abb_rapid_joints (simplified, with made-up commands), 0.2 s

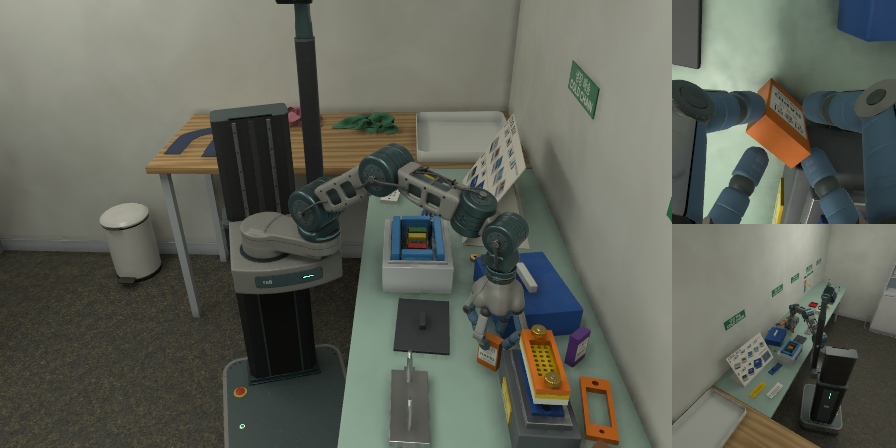R joints -56 17 47 63 0 70 3, 539 452 934, 0 0 -100, 80 59 0, 46, tips 0 -32 158, 32 0 157, 0 33 158, -31 0 158. Torso joints 593. Base. Camera 1384 -17 1789, -85 14 -52, 19 98 -5
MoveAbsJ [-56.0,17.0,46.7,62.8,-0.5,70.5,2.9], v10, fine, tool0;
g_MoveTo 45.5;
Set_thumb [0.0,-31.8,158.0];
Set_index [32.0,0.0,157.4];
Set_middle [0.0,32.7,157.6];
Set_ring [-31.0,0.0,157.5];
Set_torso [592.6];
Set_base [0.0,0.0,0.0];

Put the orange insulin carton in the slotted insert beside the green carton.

g_MoveTo 29.1;
Set_thumb [0.0,-24.9,155.0];
Set_index [24.4,0.0,153.7];
Set_middle [0.0,22.6,153.7];
Set_ring [-22.4,0.0,153.5];
